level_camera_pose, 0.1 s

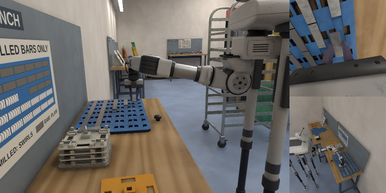R -75 326 1252, -1 100 1, 100 1 9, 24. Base. Camera 377, -1 24 97, 100 3 0
R481582563499600501600501509024 B500500500

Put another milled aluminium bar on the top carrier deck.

R477578550500600500600500509016
